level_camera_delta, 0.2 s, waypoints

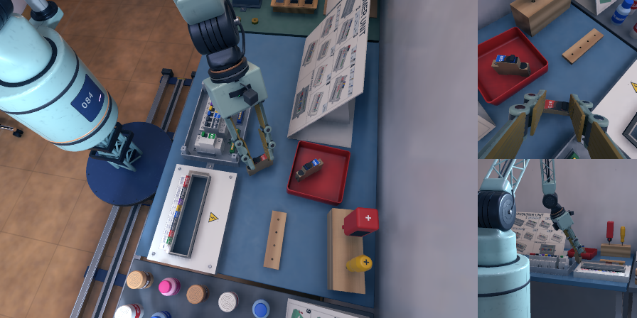R -15 700 323, 22 86 -45, -89 0 -45, 44. Camera 794, -9 91 41, 100 10 0

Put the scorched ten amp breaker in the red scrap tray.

R500433500500500500491
